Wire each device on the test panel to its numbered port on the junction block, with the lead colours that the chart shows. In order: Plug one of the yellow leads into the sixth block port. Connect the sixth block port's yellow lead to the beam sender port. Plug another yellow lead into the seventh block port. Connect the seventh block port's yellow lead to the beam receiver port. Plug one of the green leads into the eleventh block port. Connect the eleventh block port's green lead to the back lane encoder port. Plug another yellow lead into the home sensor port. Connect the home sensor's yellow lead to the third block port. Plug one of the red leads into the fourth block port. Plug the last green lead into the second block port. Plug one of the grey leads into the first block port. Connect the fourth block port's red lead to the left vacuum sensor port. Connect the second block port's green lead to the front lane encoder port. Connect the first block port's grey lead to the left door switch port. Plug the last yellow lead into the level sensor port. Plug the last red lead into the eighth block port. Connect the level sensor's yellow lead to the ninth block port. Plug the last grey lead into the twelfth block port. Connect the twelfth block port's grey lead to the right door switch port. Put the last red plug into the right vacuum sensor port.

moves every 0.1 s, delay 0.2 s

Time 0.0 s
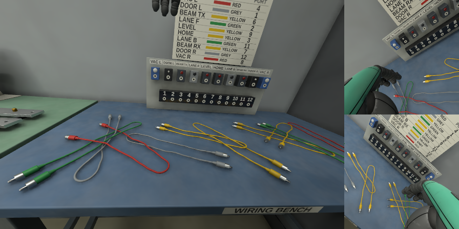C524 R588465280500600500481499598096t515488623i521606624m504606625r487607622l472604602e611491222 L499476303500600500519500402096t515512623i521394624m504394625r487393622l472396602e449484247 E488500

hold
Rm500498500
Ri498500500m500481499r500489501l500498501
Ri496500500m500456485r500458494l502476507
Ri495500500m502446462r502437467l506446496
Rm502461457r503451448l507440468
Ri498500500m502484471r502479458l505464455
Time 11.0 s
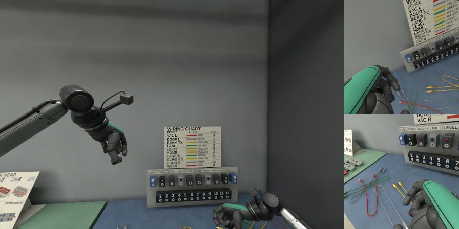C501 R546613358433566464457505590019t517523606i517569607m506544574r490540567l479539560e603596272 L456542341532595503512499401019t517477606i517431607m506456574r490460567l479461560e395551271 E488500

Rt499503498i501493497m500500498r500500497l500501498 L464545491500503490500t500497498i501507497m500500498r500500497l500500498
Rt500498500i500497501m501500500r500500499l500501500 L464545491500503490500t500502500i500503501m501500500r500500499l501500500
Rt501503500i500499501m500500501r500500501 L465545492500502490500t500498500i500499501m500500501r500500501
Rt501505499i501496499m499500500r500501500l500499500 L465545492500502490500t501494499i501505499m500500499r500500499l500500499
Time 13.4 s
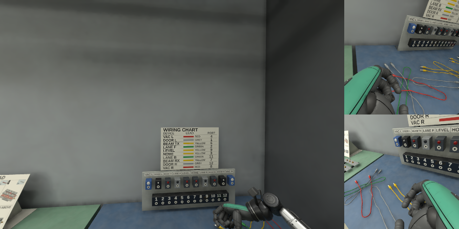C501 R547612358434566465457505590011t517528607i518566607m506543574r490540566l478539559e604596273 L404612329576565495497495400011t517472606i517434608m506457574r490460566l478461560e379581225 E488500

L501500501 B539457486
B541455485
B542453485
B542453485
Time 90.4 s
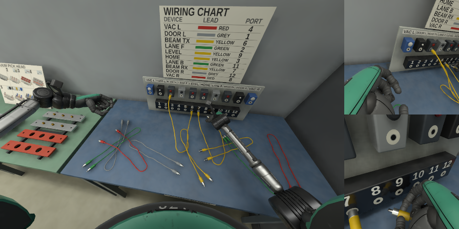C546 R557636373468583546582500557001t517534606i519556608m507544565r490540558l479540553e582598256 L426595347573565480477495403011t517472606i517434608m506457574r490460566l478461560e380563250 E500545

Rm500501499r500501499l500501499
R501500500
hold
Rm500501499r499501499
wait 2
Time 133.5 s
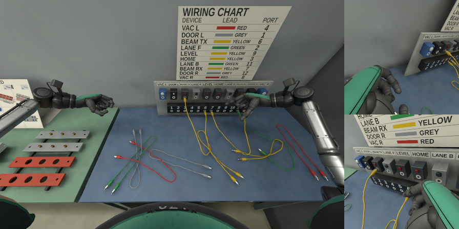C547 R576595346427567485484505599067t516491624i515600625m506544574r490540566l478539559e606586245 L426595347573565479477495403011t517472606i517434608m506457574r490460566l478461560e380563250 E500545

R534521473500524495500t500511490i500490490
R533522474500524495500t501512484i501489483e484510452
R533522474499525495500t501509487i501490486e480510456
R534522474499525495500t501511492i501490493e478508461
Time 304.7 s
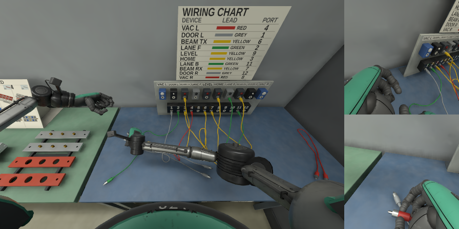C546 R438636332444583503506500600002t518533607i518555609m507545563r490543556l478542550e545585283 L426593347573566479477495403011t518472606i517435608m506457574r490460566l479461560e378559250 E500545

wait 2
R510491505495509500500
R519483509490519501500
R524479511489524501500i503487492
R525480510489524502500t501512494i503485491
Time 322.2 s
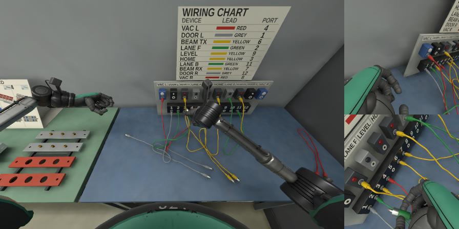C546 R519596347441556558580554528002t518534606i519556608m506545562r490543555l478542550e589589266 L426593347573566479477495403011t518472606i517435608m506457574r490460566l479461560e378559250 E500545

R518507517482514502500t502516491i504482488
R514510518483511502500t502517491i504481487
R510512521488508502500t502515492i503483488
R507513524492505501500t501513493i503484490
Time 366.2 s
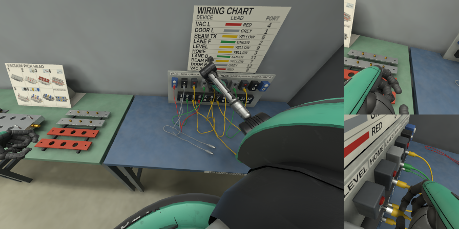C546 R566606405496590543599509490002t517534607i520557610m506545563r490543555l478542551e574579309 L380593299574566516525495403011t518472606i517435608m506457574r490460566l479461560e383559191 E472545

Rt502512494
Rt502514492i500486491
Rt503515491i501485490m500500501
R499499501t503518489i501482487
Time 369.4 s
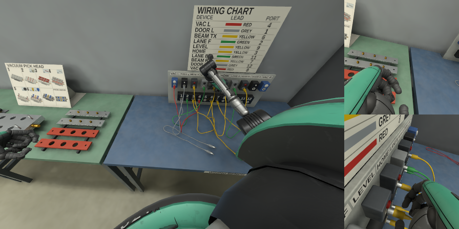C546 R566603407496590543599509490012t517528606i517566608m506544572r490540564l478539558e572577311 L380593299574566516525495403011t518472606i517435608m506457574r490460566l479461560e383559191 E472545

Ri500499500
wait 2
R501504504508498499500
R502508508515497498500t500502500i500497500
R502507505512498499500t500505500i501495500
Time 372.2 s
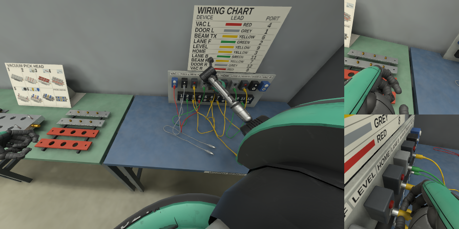C546 R567605409496582556599509494002t518534606i519557608m507544563r490542557l478541551e575581307 L380593299574566516525495403011t518472606i517435608m506457574r490460566l479461560e383559191 E472545

Rt501506497i502491495
Rt501508495i502489493
Rt501510494i502487492
Rt501512493i503485491
R501499501t501514492i503484489e502497502
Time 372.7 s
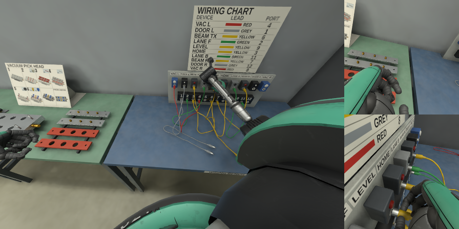C546 R567605410496582556599509494002t518534606i519557607m507545562r490543556l478541551e575581307 L380593299574566516525495403011t518472606i517435608m506457574r490460566l479461560e383559191 E472545

R500497503t501514492
R500497506t502512493i503485490
R500497508t502514492i503483489
R500497510
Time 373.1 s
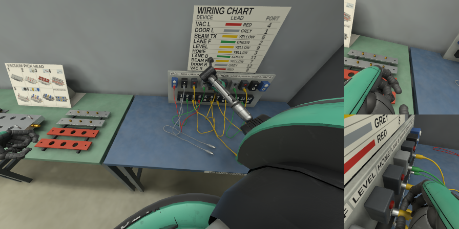C546 R567605410496583556599509494002t517534606i519557607m507545562r490543556l478541551e575580308 L380593299574566516525495403011t518472606i517435608m506457574r490460566l479461560e383559191 E472545

R500498510
hold
R500499505
R501500501
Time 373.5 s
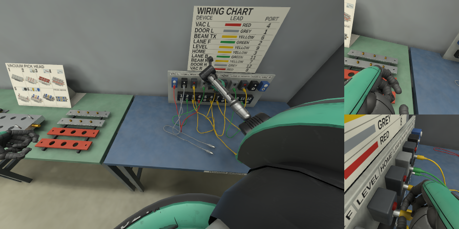C546 R567605412497583556599509493002t515534605i518557608m507545562r490543556l478541551e574579310 L380593299574566516525495403011t518472606i517435608m506457574r490460566l479461560e383559192 E472545

R501500499
hold
hold
hold
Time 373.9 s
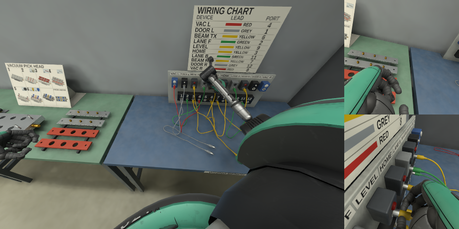C546 R567605410496582556599509494002t516534606i519557608m507545562r490543556l478541551e575580307 L380593299574566516525495403011t518472606i517435608m506457574r490460566l479461560e383559191 E472545

Rt502507497i502491495
Rt499500500i500499500
Rt500499500i500501500
R500500501t500498500i499501500
Rt500497500i499502499
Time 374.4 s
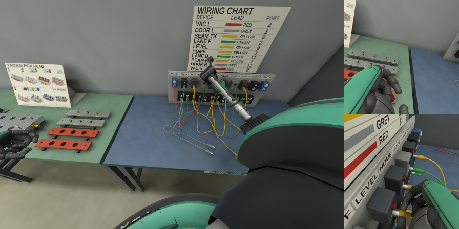C546 R567605411496582556599509494003t516533606i519558608m507545562r490543556l478541551e575580308 L380593299574566516525495403011t518472606i517435608m506457574r490460566l479461560e383559191 E472545

Rt500497501i499502500
Rt500494501i499508499m500499504r500498503l500499502
Rt501496500i500506500m500498507r500499503l501498505
Rt501499499i500504500m500498507r500498506l500499504
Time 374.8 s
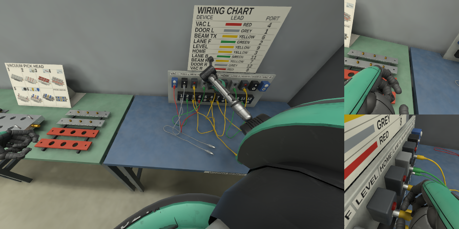C546 R567605411496582556599509494008t516530607i518560608m507545563r490543556l478541551e575580308 L380593299574566516525495403011t518472606i517435608m506457574r490460566l479461560e383559191 E472545

Rm500500506r500499504
Rm500500505l500500502
Rm500500502r500500502
R501499500m499500503r500500502
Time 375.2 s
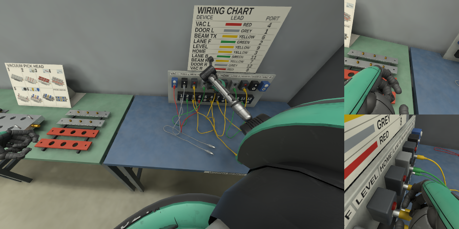C546 R567605411496582556599509494012t517528606i518566608m507543571r490541562l478540556e575580308 L380593299574566516525495403011t518472606i517435608m506457574r490460566l479461560e383559191 E472545

R501496500m499501503r500500502l500500502
R501489496r500500502
R501481490
R501475481r500499501l501500501
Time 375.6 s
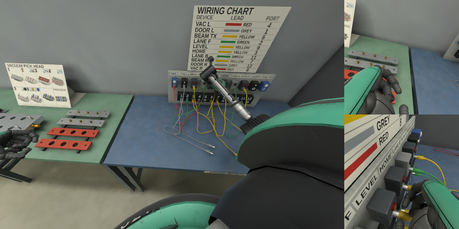C546 R567603410496583556599509494012t517528606i518566608m506544574r490541564l478540558e576579308 L380593299574566516525495403011t518472606i517435608m506457574r490460566l479461560e383559191 E472545

R501472473m501500499
R500474471497496499500r500500501l501499501e521496489
R500480475492488498500
R500488478489482498500
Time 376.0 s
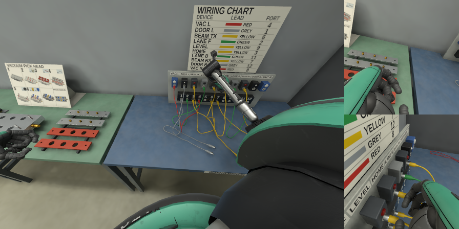C546 R567593402496582557599509494012t517528606i518566608m506544574r490540566l479540559e582579304 L380593299574566516525495403011t518472606i517435608m506457574r490460566l479461560e383559191 E472545

R500495478487479497500
R500498477487478495500
R499498476488478494500
R498498476488478493500
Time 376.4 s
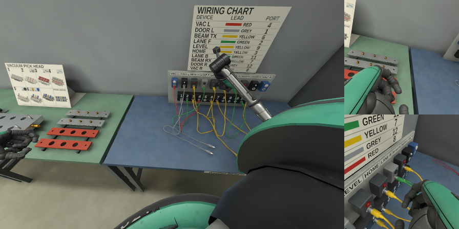C546 R567589391488590541598505519012t517528606i518566608m507544574r490540566l479539560e592576299 L380593299574566516525495403011t518472606i517435608m506457574r490460566l479461560e383559191 E472545

R498499477489478493500
R499499482491482494500e516490489
hold
R500499498
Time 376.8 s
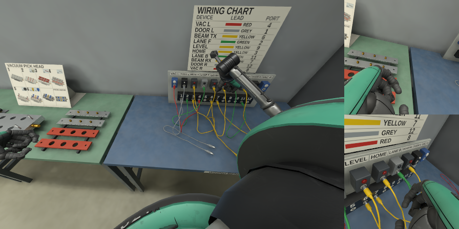C546 R566589381488597522588500548012t517528606i518566608m507544574r490540566l479539560e599572293 L380593299574566516525495403011t518472606i517435608m506457574r490460566l479461560e383559191 E472545

hold
R499500500500500500500
R500500500 B500498500
B499492497
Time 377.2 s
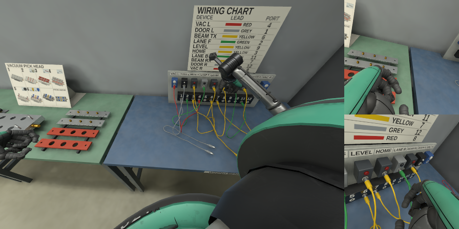C546 R566589379488597519586500552012t517528606i518566608m507544574r490540566l479539560e600571293 L380593299574566516525495403011t518472606i517435608m506457574r490460566l479461560e383559191 E472545

B498484494
B497476490
B496468488
B495461485
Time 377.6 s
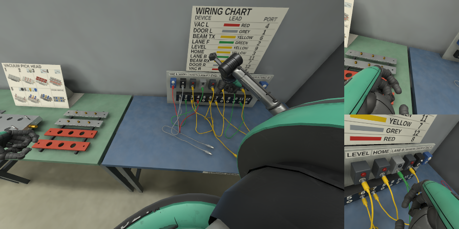C546 R566589379489597520585499552012t517528606i518566608m507544574r490540566l479539560e603571294 L380593299574565516525495403011t518472606i517435608m506457574r490460566l479461560e385559193 E472545

B495455482
B494451480
B494448479
B493446479
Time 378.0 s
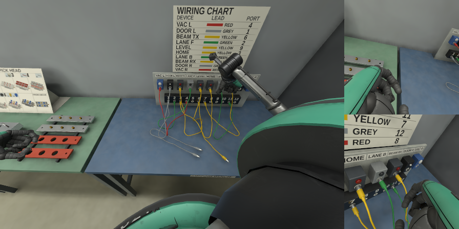C546 R566589379489597520585500552012t517528606i518566608m507544574r490540566l479539560e603571294 L380593299574566516525495403011t518472606i517435608m506457574r490460566l479461560e385559193 E472545

B493446479
B493447479
B494450480
B495454482
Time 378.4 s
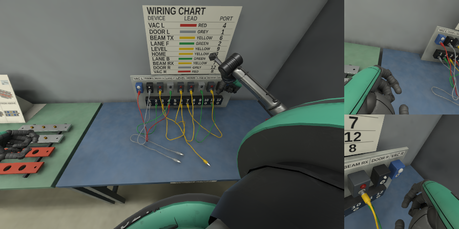C546 R566589379488597519585500552012t517528606i518566608m507544574r490540566l479539560e602571293 L379593299574566516525495403011t518472606i517435608m506457574r490460566l479461560e385559193 E472545

B495460484
B496466486
B497474490
B498482493
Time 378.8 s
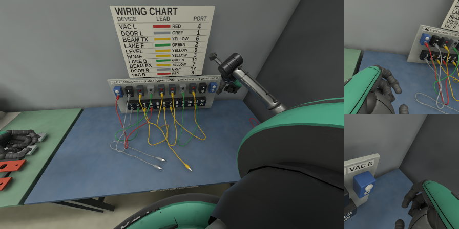C546 R566589379488597519585500552012t517528606i518566608m507544574r490540566l479539560e601571293 L379593299574566515525495403011t518472606i517435608m506457574r490460566l479461560e383559192 E472545

hold
hold
hold
hold
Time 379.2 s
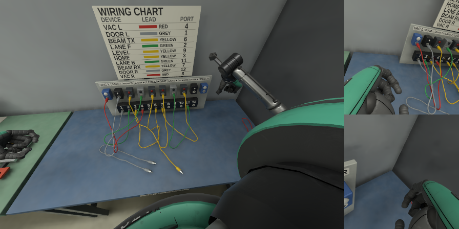C546 R566590379488597519585500552012t517528606i518566608m507544574r490540566l479539560e598571293 L379592299573566516525495403011t518472606i517435608m506457574r490460566l479461560e381559191 E472545

hold
hold
R508508489500489501500t500496501i499504500
R514515477499477501500t499491502i498510500
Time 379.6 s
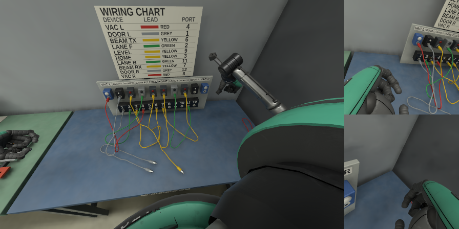C546 R566589379488597519585500552012t517528606i518566608m507544574r490540566l479539560e600571293 L380593299574566516525495403011t518472606i517435608m506457574r490460566l479461560e383559191 E472545

R518518470499472501500t498486504i497514504
R519517471500472501500t497485510i498516512
R519518472500473501500t498488513i499510513
R519518473499473501500
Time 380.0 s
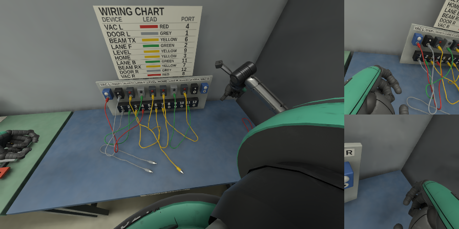C546 R571595370482597514565501576030t516516610i515578611m507544574r490540566l479539560e605578272 L380593299574566516525495403011t518472606i517435608m506457574r490460566l479461560e383559191 E472545

R518518473499472501500i500502503
R518518473499472501500
R518518472499472501500
R518517472499472501500t501498500
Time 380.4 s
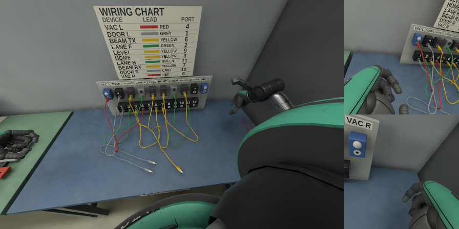C546 R579602358477597505531502595044t514507621i515587622m507544574r490540566l479539560e604580252 L380593299574566516525495403011t518472606i517435608m506457574r490460566l479461560e383559191 E472545

R518517472499472501500t500498500
R517517473499472501500
R516517473499472501500
R516517473499472501500t499500500
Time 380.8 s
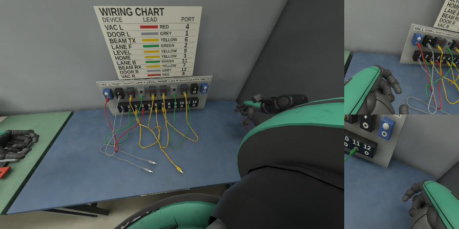C546 R586610347477597495492504600046t514505622i515588623m507544574r490540566l479539560e605578242 L380593299574566516525495403011t518472606i517435608m506457574r490460566l479461560e383559191 E472545

R517517473499472500500t501500500
R517517472499471500500
R516517473499472500500
R516518474499473500500e506492503
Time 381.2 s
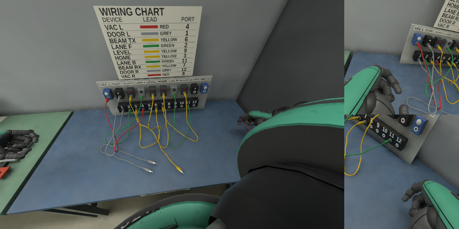C546 R594617335481597485454505588046t514505622i515588623m507544574r490540566l479539560e606576240 L380593299574566516525495403011t518472606i517435608m506457574r490460566l479461560e383559191 E472545

R513521477499477500500e506493503
R510524481499481500500
R506529486499487500500
R504529491500493499500
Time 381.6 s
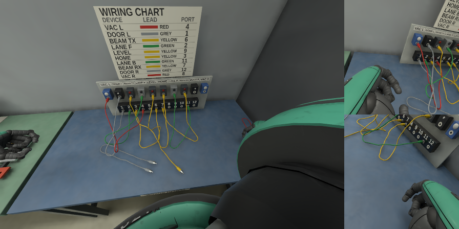C546 R600625324488597478426506567046t515505622i515588623m507544574r490540566l479539560e607574241 L380593299574566516525495403011t518472606i517435608m506457574r490460566l479461560e383559191 E472545

R502520496500497499500
hold
hold
hold
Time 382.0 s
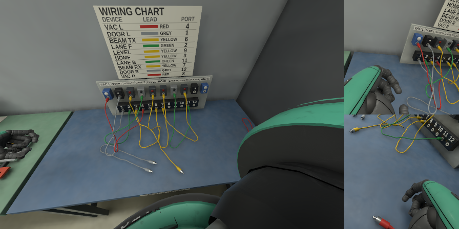C546 R602635321491597477419506559046t515505622i515588623m507544574r490540566l479539560e607575242 L380593299574566516525495403011t518472606i517435608m506457574r490460566l479461560e382559191 E472545

hold
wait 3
R492509497499504505500
R486518495499507509500
R488521495499507507500
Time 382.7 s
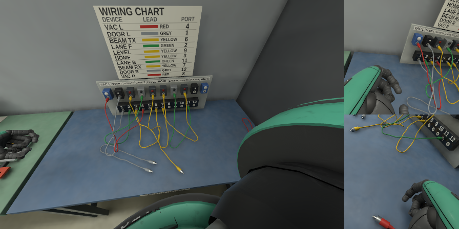C546 R601635321490597477420506559046t515505622i515588623m507544574r490540566l479539560e606576241 L380593299574566516525495403011t518472606i517435608m506457574r490460566l479461560e383559191 E472545

R493519497499504504500
R500515496
R505510495
R510504492
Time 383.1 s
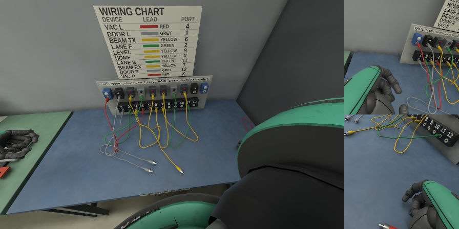C546 R597644319479595476424500566046t515505622i515588623m507544574r490540566l479539560e603580241 L380593299574566516525495403011t518472606i517435608m506457574r490460566l479461560e383559191 E472545

R511501490t499502498i500498496
R509500492t500507491i501492487
R504500496t501512485i501489486
Rt502511488i502490491
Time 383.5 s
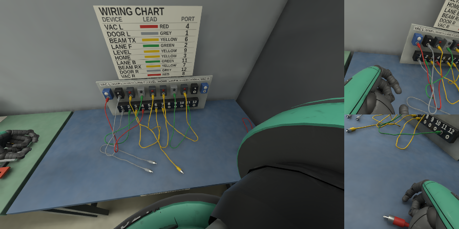C546 R601645316480595476424500566043t515507620i515585620m507544574r490540566l479539560e603579239 L380593299574566516525495403011t518472606i517435608m506457574r490460566l479461560e383559191 E472545

Rt501510494i501490497
R501500501t501509498i501494499
Rt501509500i501495500
Rt500502500i500499500
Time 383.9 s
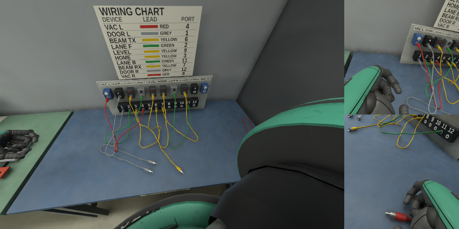C546 R601645315480595476424500566022t516521607i517571608m507544574r490540566l479539560e603579239 L380593299574566516525495403011t518472606i517435608m506457574r490460566l479461560e383559191 E472545

Rt500498499i501495498m500500499r500500499l500500499
Rt500497500i500498500m499500500r500500499
R500499501t500502500i500498501r500499500
Rt501504500m500500501r500500501
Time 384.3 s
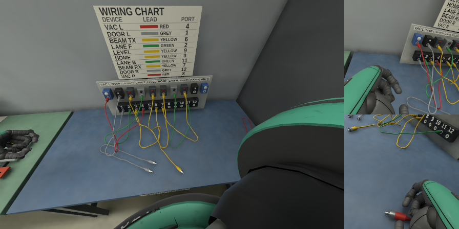C546 R601645316480595476424500566016t517525606i518567607m507544573r490540566l479539559e603579239 L380593299574566516525495403011t518472606i517435608m506457574r490460566l479461560e383559191 E472545

R500500501t501507498i501493498m500500499r500500499
R500502500t500501500i500499500m500500501r500501500l500500501
R500503499i500501500
R499505499t500499501m500500501r500500501
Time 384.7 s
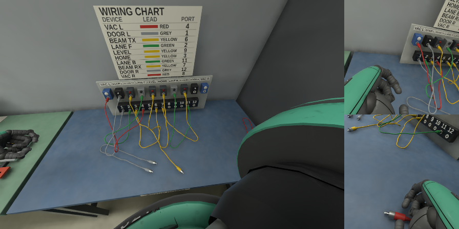C546 R601645316480595476424500566009t518530606i518563607m506544573r490540566l479539559e603579240 L380593299574566516525495403011t518472606i517435608m506457574r490460566l479461560e383559191 E472545

R498508498
R498509498
R498508498
R499505499
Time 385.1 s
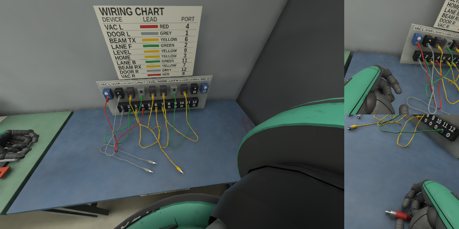C546 R601648315480595476424500565011t518529607i518565608m506544575r490540566l479539560e602580240 L380593299574566516525495403011t518472606i517435608m506457574r490460566l479461560e383559191 E472545

hold
hold
Rt500505500i501495500
hold
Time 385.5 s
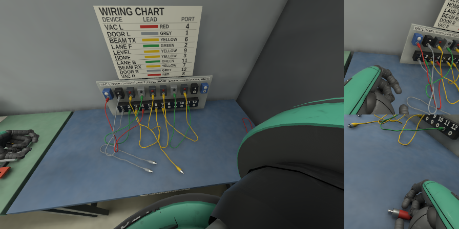C546 R601650315480595476424500566011t518529607i518565608m506544574r490540566l479539560e602581240 L380593299574566516525495403011t518472606i517435608m506457574r490460566l479461560e383559191 E472545

Ri500495500
Rt500497500i500495500
Ri500495500
Rt500501499i501497499r500500499l500500499
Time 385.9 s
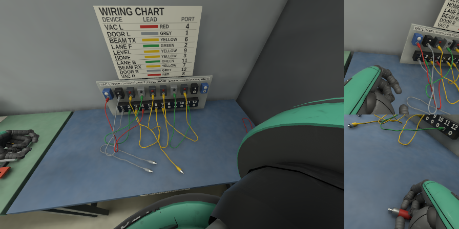C546 R601650315480595476424500566004t518533607i518560608m506544574r490540566l479539560e602581240 L380593299574566516525495403011t518472606i517435608m506457574r490460566l479461560e383559191 E472545

Rt501510496i502493495m500500497r500500497l501500498
Rt501514494i502490493l501500497
Rt501511494m500500497r500500497
Rt501512494i502489494m500500497r500500497l501500497
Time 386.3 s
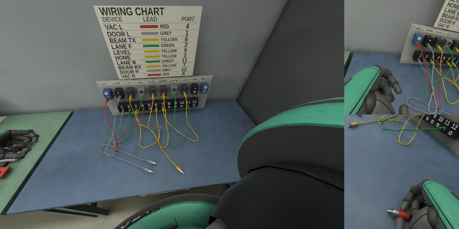C546 R601650315480595476424500566002t518533606i519557607m506544573r490540564l479539559e602581240 L380593299574566516525495403011t518472606i517435608m506457574r490460566l479461560e383559191 E472545

Rt501512495m500500497r500500497
Rm500500497r500500497l501501498
R500498500i497489494m500500497r500500497l500500498
R500494500t503512493i496489494m500500497l500500498
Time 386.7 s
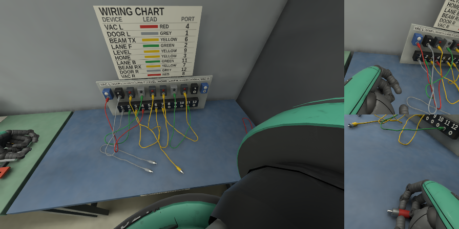C546 R601650315480595476424500566001t517534606i525556607m506544569r490540561l480539555e602581240 L380593299574566516525495403011t518472606i517435608m506457574r490460566l479461560e383559191 E472545

R500488500t504513493i496489494m500500497r500501497l500500498
R500482500i497488493m500500497l500501498
R500477500t503514492m500501498
R500472500m500501498r499501499l500501499
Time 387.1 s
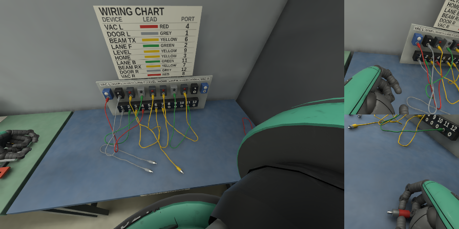C546 R601647315480595476424500566001t518534606i520557607m506544565r491540558l479539553e602579238 L380593299574566516525495403011t518472606i517435608m506457574r490460566l479461560e382559191 E472545

R500476500l500501499e505491495
Rt502515491r499501499e504494498
R500497500i503486492r500502499l500501500
Rl500501500
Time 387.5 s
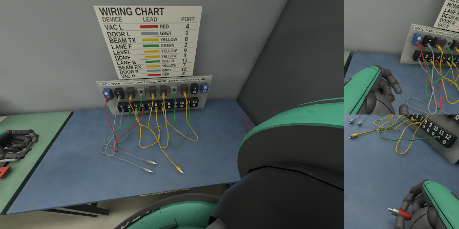C546 R601637315480595476424500565002t519534606i519557607m506545562r490541556l478541551e604576236 L380593299574566516525495403011t518472606i517435608m506457574r490460566l479461560e383559191 E472545

Rt502516491
hold
R492502504499503502500t501517490i503485491
R476506510496507505500
